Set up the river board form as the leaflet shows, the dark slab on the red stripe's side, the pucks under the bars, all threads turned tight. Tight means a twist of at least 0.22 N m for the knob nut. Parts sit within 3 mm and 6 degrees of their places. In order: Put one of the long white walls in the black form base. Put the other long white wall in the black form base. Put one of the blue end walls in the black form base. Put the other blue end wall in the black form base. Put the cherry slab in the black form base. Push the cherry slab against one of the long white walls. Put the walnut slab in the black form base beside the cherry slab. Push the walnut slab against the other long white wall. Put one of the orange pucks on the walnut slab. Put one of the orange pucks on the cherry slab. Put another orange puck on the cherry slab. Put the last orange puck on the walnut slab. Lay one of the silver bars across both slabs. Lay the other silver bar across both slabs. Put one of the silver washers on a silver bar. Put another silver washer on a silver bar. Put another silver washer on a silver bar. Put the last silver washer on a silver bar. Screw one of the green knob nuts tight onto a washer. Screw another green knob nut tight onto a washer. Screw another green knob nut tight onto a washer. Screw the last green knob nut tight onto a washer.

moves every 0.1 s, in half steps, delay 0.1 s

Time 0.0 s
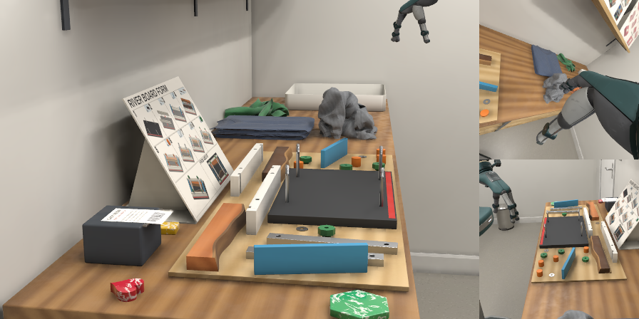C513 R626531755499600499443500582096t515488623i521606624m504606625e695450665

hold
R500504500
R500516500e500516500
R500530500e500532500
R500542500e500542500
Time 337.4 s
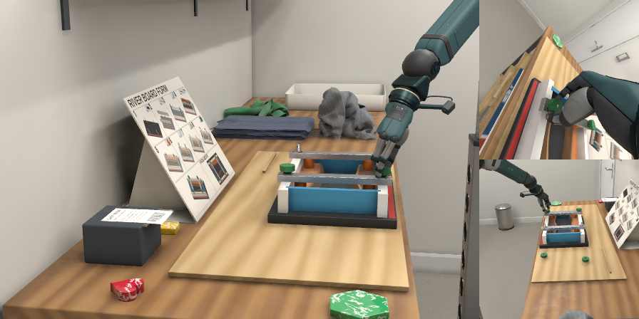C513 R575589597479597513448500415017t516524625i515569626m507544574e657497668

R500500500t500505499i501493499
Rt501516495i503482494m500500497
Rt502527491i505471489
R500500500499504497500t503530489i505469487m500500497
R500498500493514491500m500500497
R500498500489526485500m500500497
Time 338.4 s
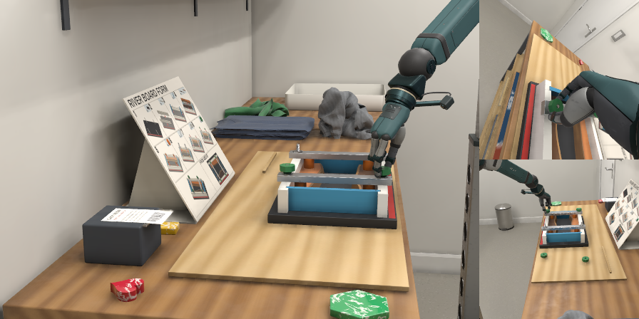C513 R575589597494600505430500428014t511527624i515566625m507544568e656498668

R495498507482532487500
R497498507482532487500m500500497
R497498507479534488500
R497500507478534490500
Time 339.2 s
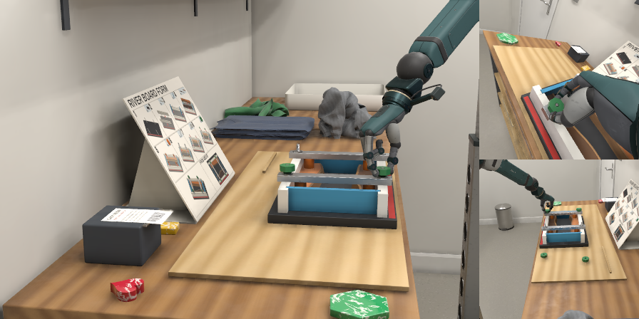C513 R574589598509596474405500469013t511528624i521566626m507545563e657496671

hold
hold
R501500503t513530489i506471489
hold
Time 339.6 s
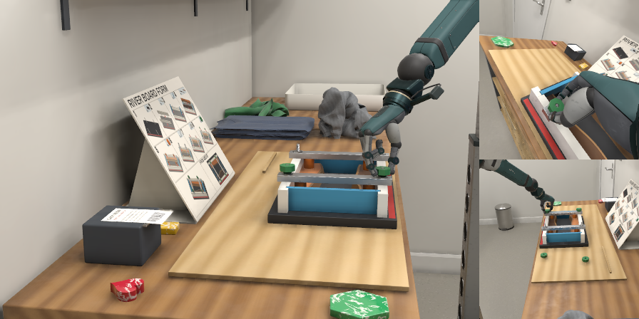C513 R574589597509595471404500472014t512527624i515567625m507545563e657496671

hold
hold
R500500500500500500500
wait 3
Rt513528490i505472489
Rt506514496i501486496
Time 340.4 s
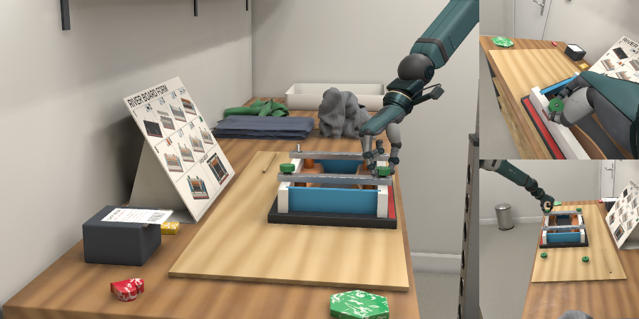C513 R574589597508595471404500472014t512527624i516567626m507545563e657496671

Rt499500500i497500500
Rt498497500i490504500
Rt500496500i497504500
R499500502t502490500i498509499m500499503
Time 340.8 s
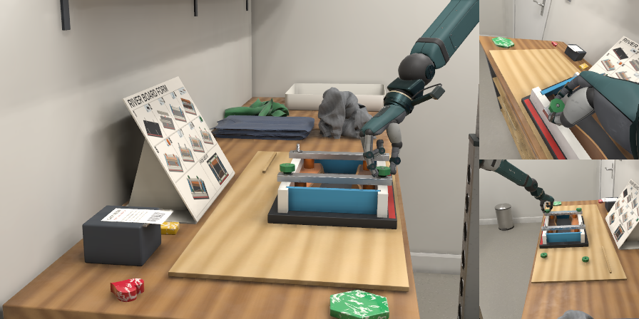C513 R575589597508595471404500472017t512525624i517569626m507545563e657496671

Rt503491500i498509499m500499507
Rt502495500i498505499m500498507
Ri499500500m500500506
R499500502504494501500t501501500m499500505
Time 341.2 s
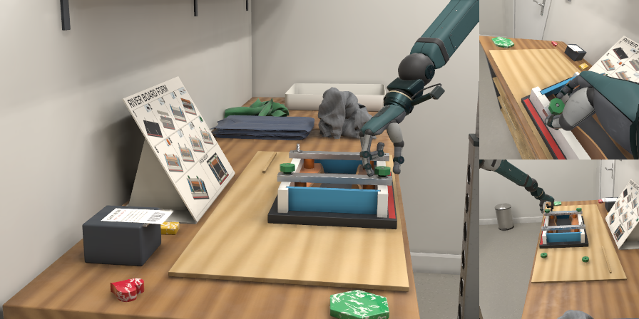C513 R575589597509595471404500472029t514517624i515577625m507543570e657496671

R499500502511486504500
R499498497518474509500
R500498494525462512500
R502498494530454516500
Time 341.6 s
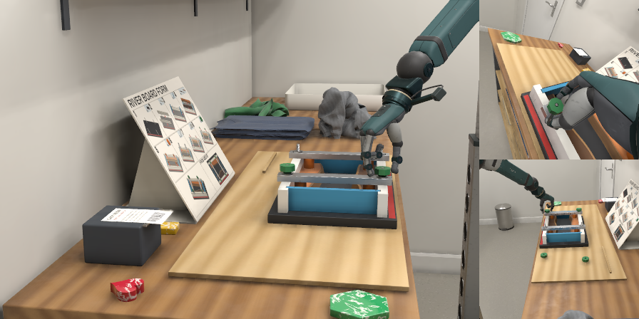C513 R574589597507598483409499459027t515517624i515576625m506543574e656496670

R505500493531450520500
R505500493527450523500
R507500494527450525500
R506500496523450528500
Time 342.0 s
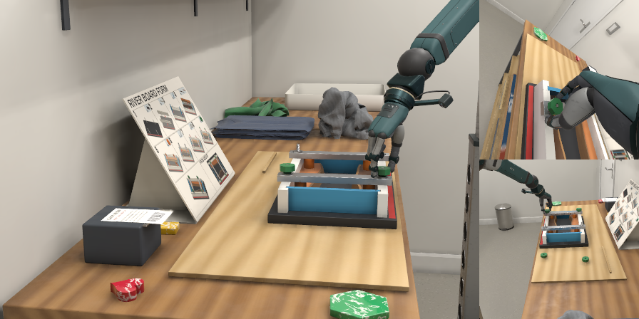C513 R574589597493600505430499428027t515518624i515576625m506543574e656497668

R505500498521454529500
R507502498516460530500
R507502498513466528500
R506502500512472524500
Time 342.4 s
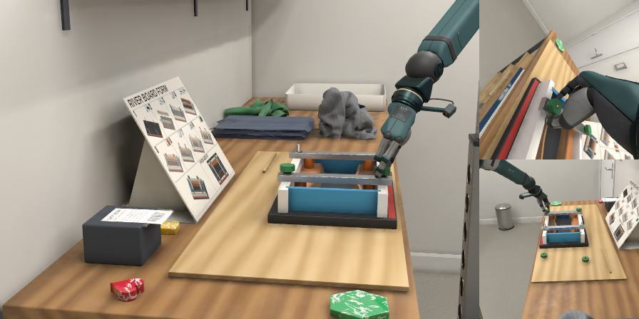C513 R575589597468594513458498409027t515518624i515576625m506543574e658496668

R504502500511476521500
R503500499508484514500
hold
hold
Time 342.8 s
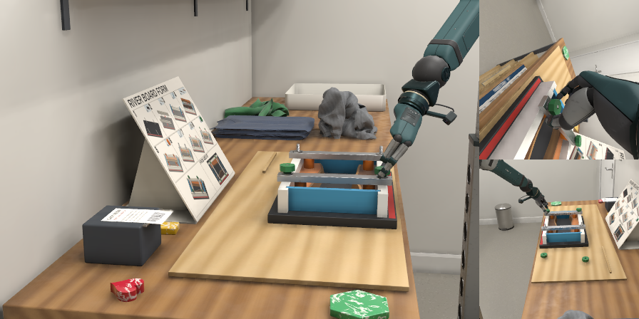C513 R575589597455588513472500404027t515518624i515576625m506543574e660495669

R500500500500500500500i500499500
Rt500504500i500495500
hold
Rt500504500i500495500
Rt500504500i500495500
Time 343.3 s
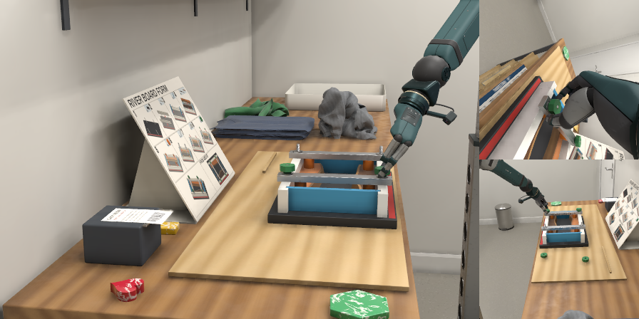C513 R575589597454588513472500404022t515521624i515572625m506543574e660495669

Ri500495500
Rt500503500i500495500
Rt500503500i500494500
Rt500504500i500499499
Rt501506499i501492498
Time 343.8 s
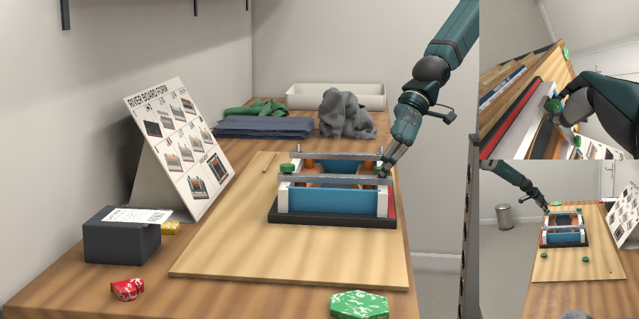C513 R575589597454588513472500404017t515524624i515567626m506543574e660495669

Rt502518495i503481493m500500498
Rt503528490i505471488m501500497
Rt503529490i505470488
R499498502497508492500m500500497
R495498502491524479500t503529490m500500497
R493498502487534472500m500500497
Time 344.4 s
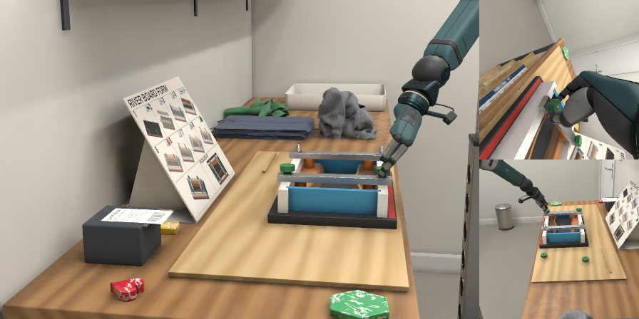C513 R575589597457589513470500405014t515526624i515566625m507543571e660495669

R492498503485536471500m500500497
R492498503485536473500
R493498506486536475500t508530489m500500497
R493498508483538476500
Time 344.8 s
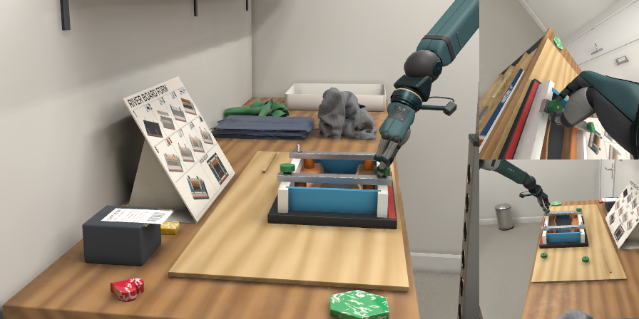C513 R575589596479597512447499415014t509525624i515565625m507543567e657497668

R492498510483538478500t512530489m500500497
R494500510487528484500
R495500509494514493500t515530489m500501498
hold
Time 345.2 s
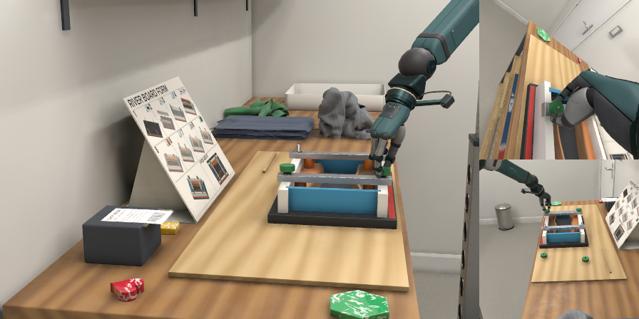C513 R575589596496600504428499430014t507526623i515565625m507543564e656498668

hold
R496500511492516493500t517530489i505472489m500501500
R494500510484532485500
R493500512480536484500
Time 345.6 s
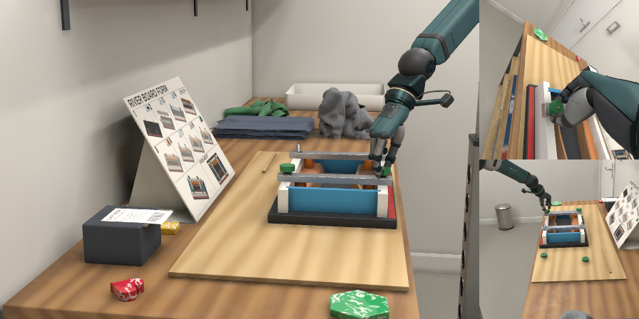C513 R575589596498600501425499434014t507526623i515565625m507545563e656497668

R496502511482534487500
R496502509488522491500t518530489i501471488
R497502507495510496500t520529489
hold
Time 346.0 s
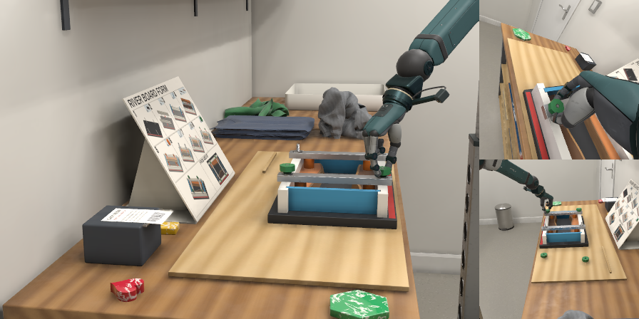C513 R575589597506599488412499452013t507527623i520566626m507545563e656497669

hold
Rt512515497i499483495
Rt499500500i500499500
Rt500498500i500502500
Rt500496500i500504500
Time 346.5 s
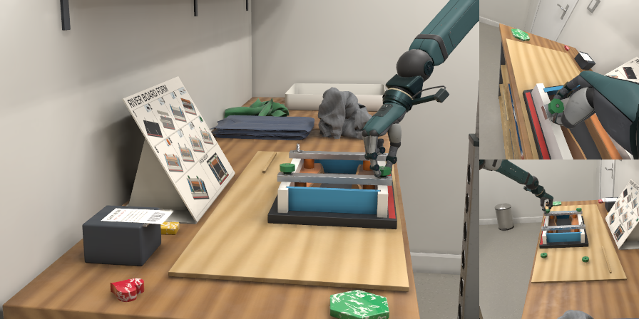C513 R575589597506599487412499453015t505526623i520567626m507545563e656497669

Rt504490500i499509499m500499503
Rt507490501i498509499m500499507
Rt507494501i496507499m500498507
Rt505499501i496501500m500499507
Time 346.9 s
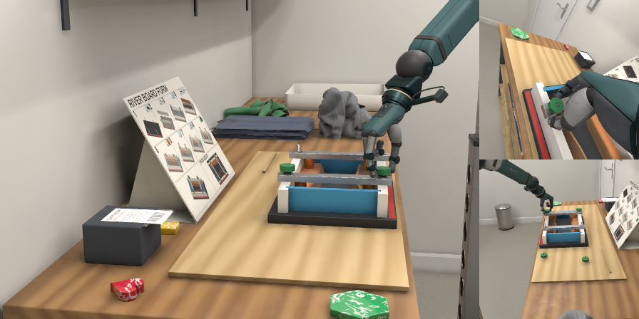C513 R574589597506599487412500453028t510517623i519576625m507544567e656497669

R499484502t503501501m500500505
R499462504
R487442523500504500500
R472436551502508501500
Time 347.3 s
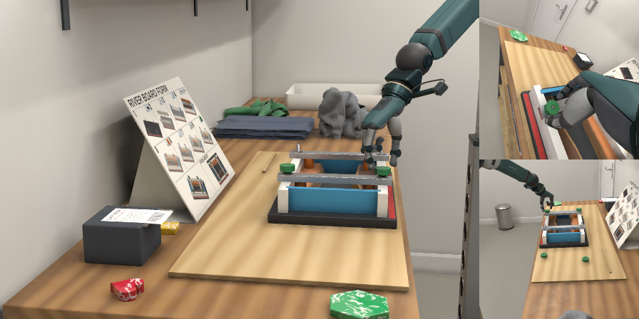C513 R574584598506599487411500454027t514517624i515576625m507544573e657496670

R458450580504512501500
R448474602504514501500
R443494611504518501500t501500500m500500501
R441500615504518501500
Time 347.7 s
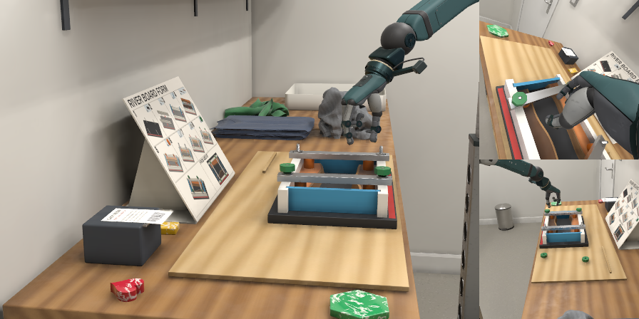C513 R564575616504599489407499462027t514518625i515576625m507544574e658492678

R444500618504518501500
R451500623506518502500
R458500627506516502500
R464500628506516502500
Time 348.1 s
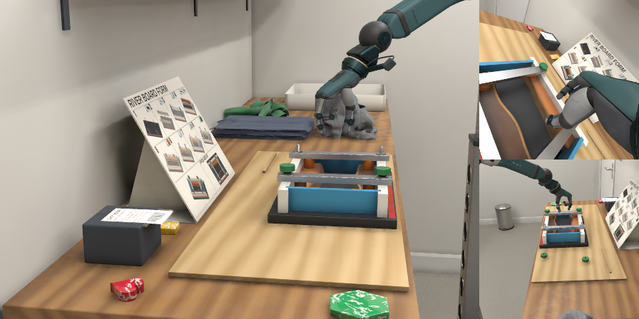C513 R553575641502600491403499475027t515518625i515576625m507544574e656491685

R468500629504518501500
R472500630504518500500
R478500631504518500500
R486500632504518500500
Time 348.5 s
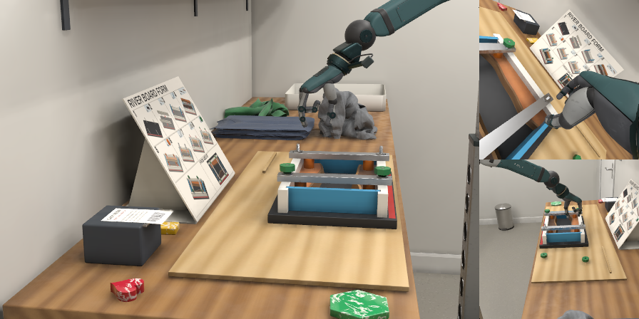C513 R547575668500600494401500488027t515518625i515576625m507544574e655490693

R492500632506518500500
R499500632506518500500
R503504632506518500500
R506514631504518500500
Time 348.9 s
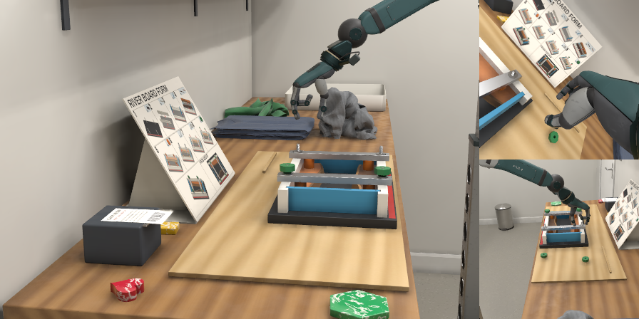C513 R546576695500600497400500502027t515518625i515576625m507544574e656489701

R507536612504516500500
R503566581504510500500
R502584546503506499500
R500586522
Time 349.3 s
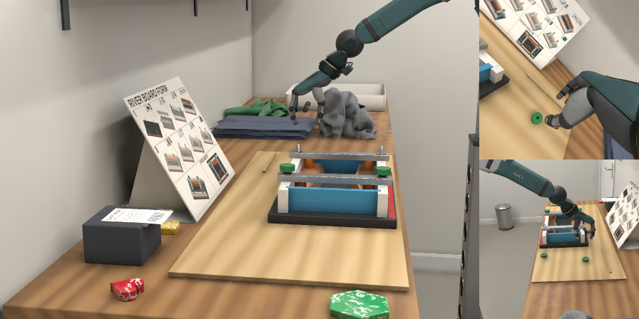C513 R547586715500600500401500511027t515518625i515576625m507544574e654490707

R502576507
R501562503
R502542501
hold
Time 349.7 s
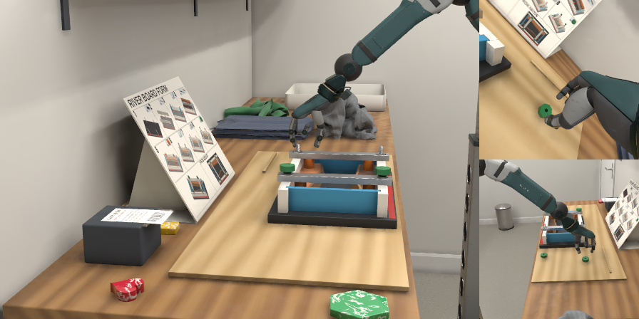C513 R547601717500600500401500512027t515518625i515576625m507544574e647495709

R500504500
hold
hold
R500518500t500499500i500501500
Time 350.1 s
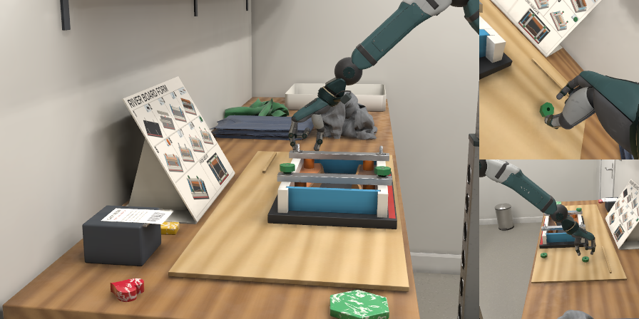C513 R547602717500600500401500512027t515518625i515576625m507544574e645496709

R500536500
R497540501
R499532502
R500516500
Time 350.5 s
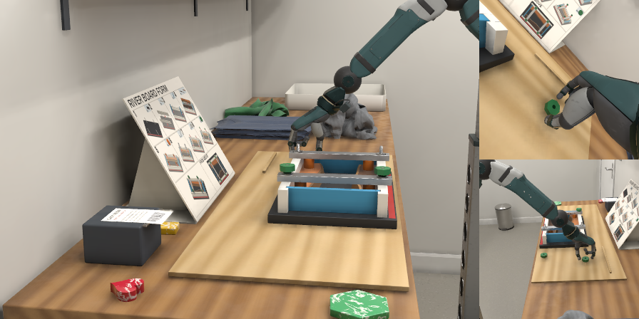C513 R546609717500600500401500512028t515517625i515577625m507544574e642499709

hold
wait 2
Rt500506500i500495500
hold
Ri500495500
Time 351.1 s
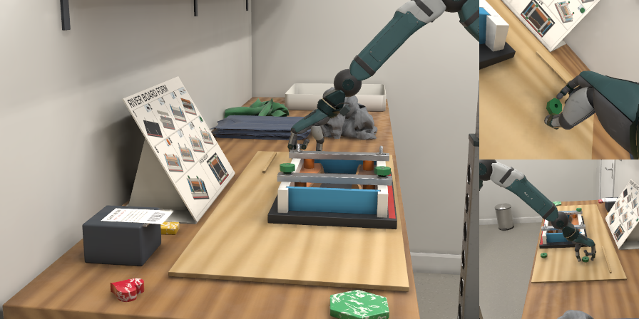C513 R546610717500600500401500512027t515518625i515576625m507544574e641500710

Rt500505500i500495500
Rt500505500i500495500
Ri500495500
Rt500503499i500497499
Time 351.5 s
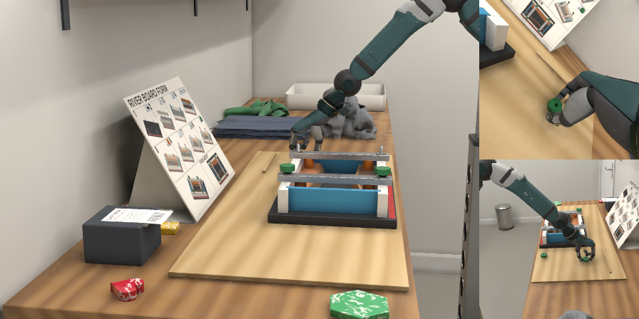C513 R546610717500600500401500512018t515524625i515570626m507544574e641500710

Rt500508498i501492498m500500498
Rt501513497i502488497m500500497
Rt501513497i502487497m500500497
R502488501t501513497i502487497m500500497
R502468501t501511497i501489497m500500497
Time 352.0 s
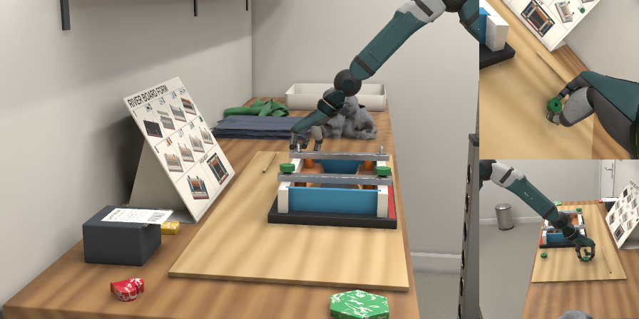C513 R546610717500600500401500512016t515525624i516569625m507544572e641500710

R500448496502498501500t500507499i500493499m500500497
R499430487t500505499i500494499m500500497
R496428473500496500500m500500497
R493434457500492500500m500500497
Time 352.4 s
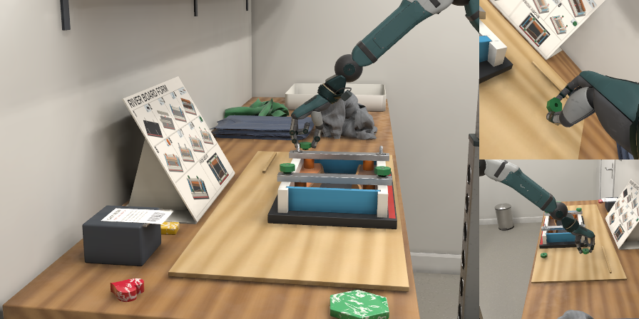C513 R546598715499600500401499511017t515525624i515569625m507544568e646495709

R488448436500488500500m500501498
R485460417500484500500
R483470404500482500500
R482472397500482500500
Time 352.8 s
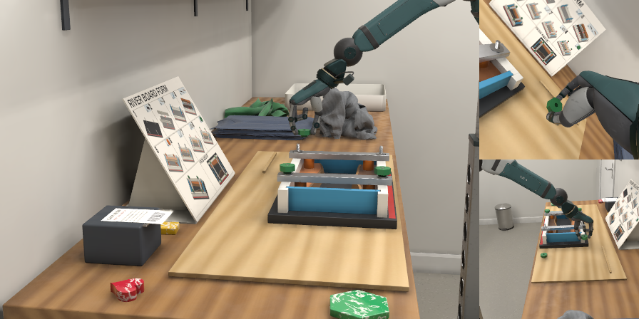C513 R543587701499600500400499500017t515525624i515569625m507545565e650493704

R482476397500482500500
R483476399500482500500
R483478406500484500500
R486480413498486499500
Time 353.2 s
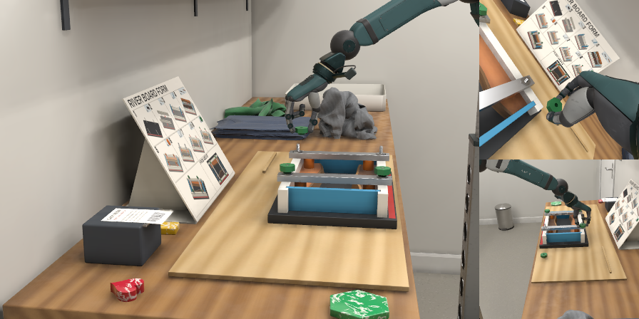C513 R540582680499600501401500487017t515525624i515569625m507545565e649494698

R489486423498488499500
R490492432500490500500
R492504448500492500500
R494516466
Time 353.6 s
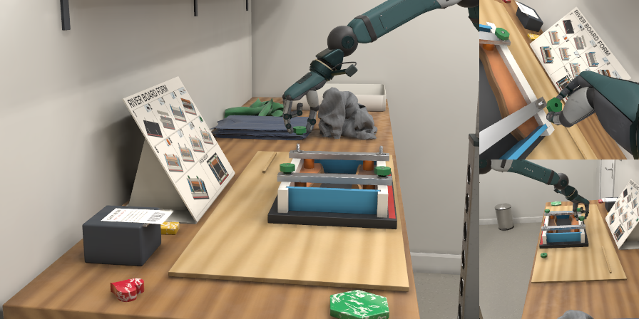C513 R537580664500600501402500478017t515525624i515569625m507545565e646497692

R497518480499498502500
hold
R501502496
hold
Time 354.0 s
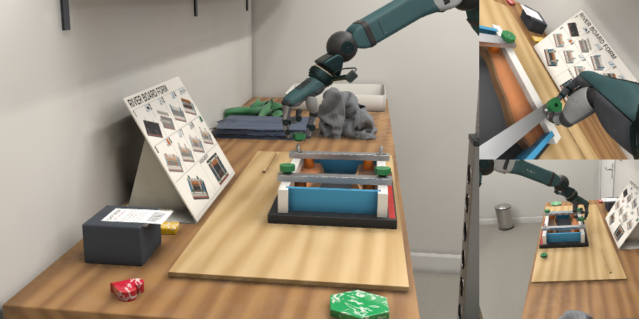C513 R536582661499600500403499477017t515525624i515569625m507545565e644498690

hold
R500500500498502499500
R497500501497504501500
R497502503497504503500
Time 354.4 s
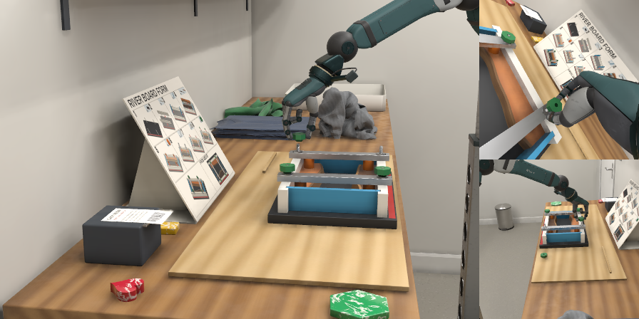C513 R536582661499600499402499478017t515525624i515569625m507545565e644498690

R499506502
R500508500
R500510500
R500510500
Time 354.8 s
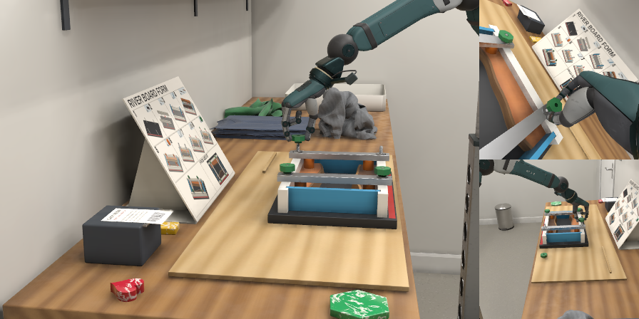C513 R536584661498600498402498479017t515525624i515569625m507545565e644498690

R500510500
R500510500
R500510500
R500508500
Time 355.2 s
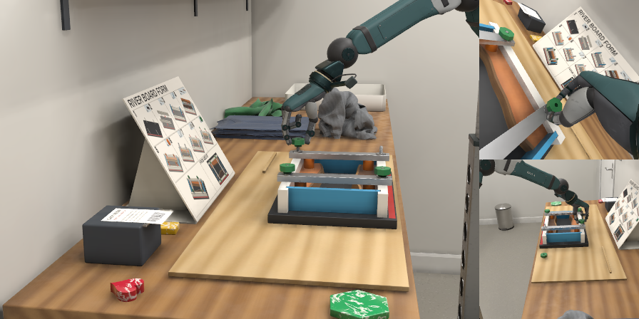C513 R536586661498600498402498479017t515525624i515569625m507545565e643499690

R500508500
R500508500
hold
hold
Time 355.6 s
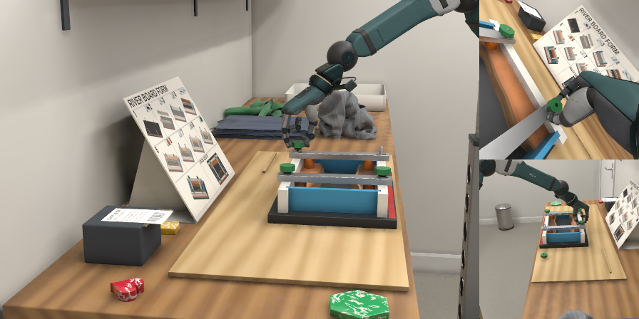C513 R536588661498600498402498479017t515525624i515569625m507545565e643500690

R506500500t501505499i501495499
R514500503501498498500t500501500i500498500
R518500503t500498500i500501500
R518500503501498498500t499495500i500500499
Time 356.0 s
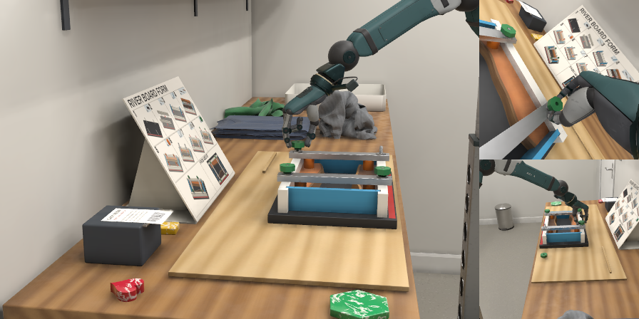C513 R537587661499600499402498479018t515526624i514574626m507545565e643499690

R520502503t500493500i501500499
R520502503501498498500t500484500i501508499m500499504
R520502503t501478500i502515499m500500506
R519500505501498496500t500482500i502513499m499499507
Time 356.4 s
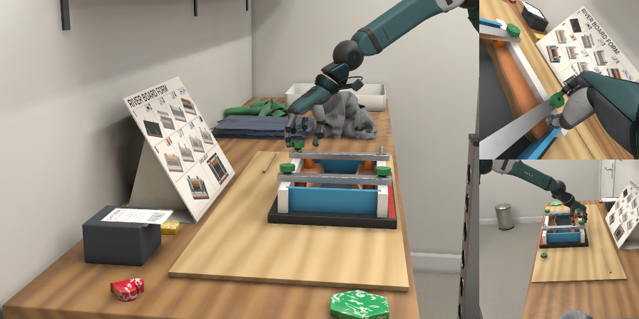C513 R540588662499600499402499478036t515515624i514588625m507544567e646497691

R515500516501500498500
R513500528500504500500i501503500m500500503
R522500528500504500500i500499501m500500502
R531500518i500497501
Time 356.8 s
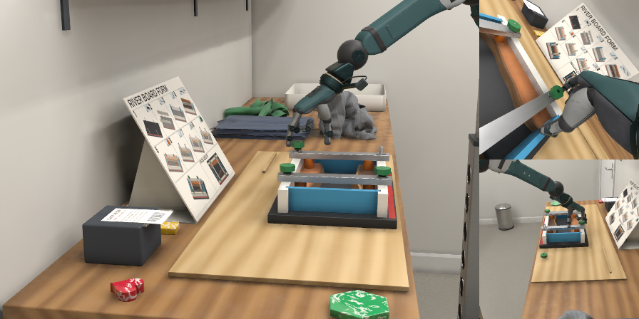C513 R544588666500600500402500479057t515500624i516601624m506544573e648495692

R535500503i500493501
R536500490501496498500i501490502
R528500472501494498500i503489502
R515500461500492500500i504492502
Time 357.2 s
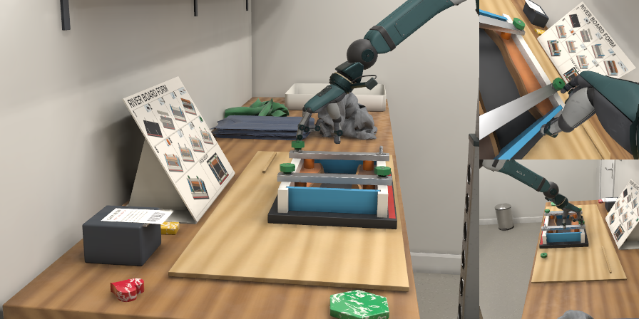C513 R551588668500600500402500479054t515500624i512596625m506544574e653492693

R495500457502492501500i505497501
R480500462500492500500i503502500
R469502475500496500500i502505500
R463502490500500500500i500509499
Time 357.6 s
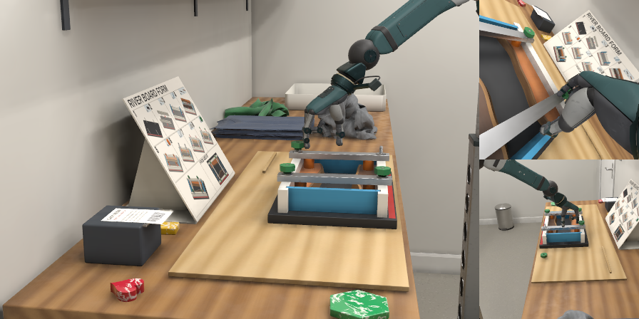C513 R550588660500600500403500475049t515500624i518584626m506544574e652492691

R463500507500504500500i499510499
R469500525500506500500i497510498
R486498537500506500500i496507499
R501500541500506500500
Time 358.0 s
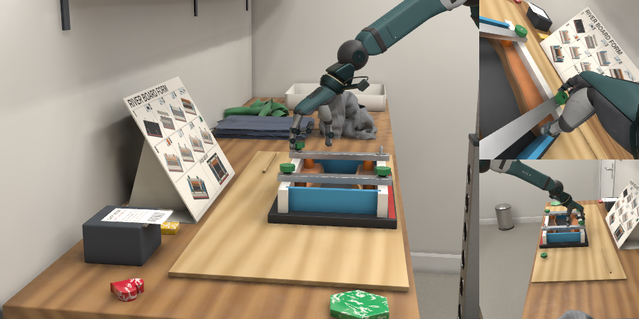C513 R543588662500600500403500477055t515500624i518597625m506544574e647496690

R519500533499506502500
R533500521i497495501
R536498505500500500500i499492501
R536500490501496498500i500491501
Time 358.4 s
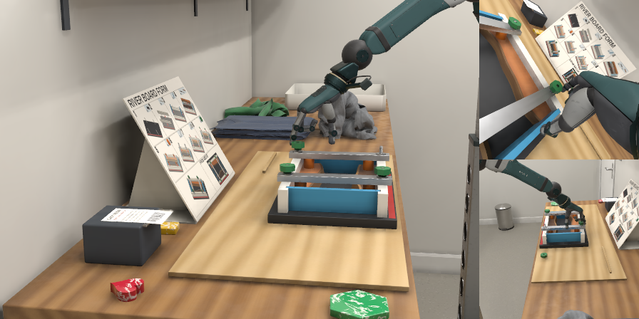C513 R547588668500600500402500480057t515500624i513601624m506544574e650493693

R525502473501494498500i502490502
R512500462500492500500i504494501
R494500459500492500500i504498501
R479500464500494500500i503502500
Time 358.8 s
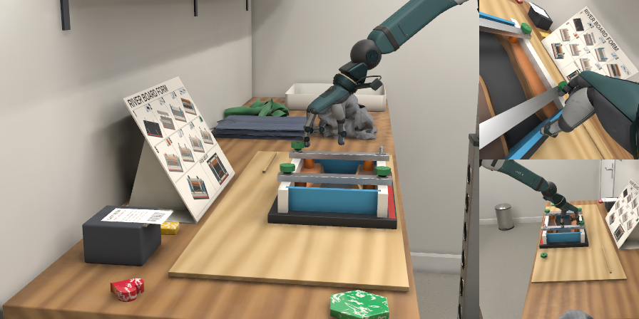C513 R552588663500600500403500477050t515500624i514587626m506544574e653491692

R468502477i502506500
R462502492500500500500i501509499
R464500510500504500500i499512499
R471500525500506500500i499511499
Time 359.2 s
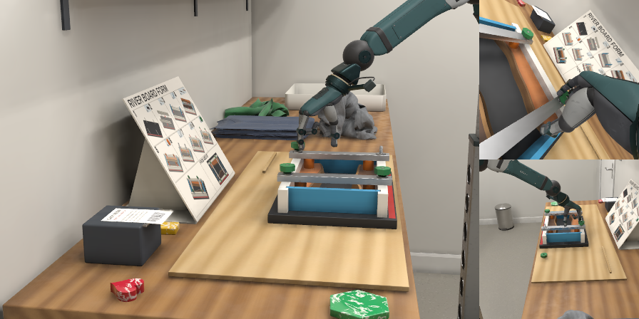C513 R546588659500600500403500475050t515500624i518587626m506544574e649495690

R486500537500506500500i496508499
R501500541500506500500
R517498534499506502500i497498500
R530500522i497494501
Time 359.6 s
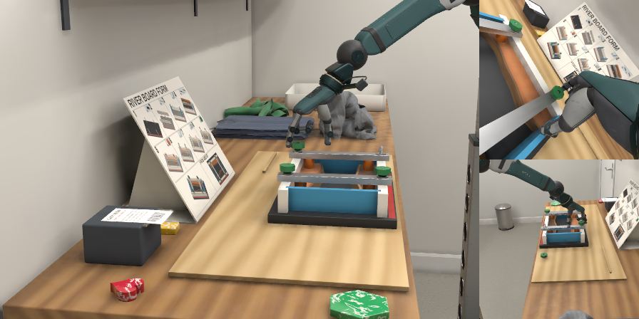C513 R544588666500600500402500479057t515500624i516602624m506544574e648495692

R536500505500500500500i498492501
R536500490501496498500i500490502
R527500474500494500500i502490502
R514500463500492500500i504492501
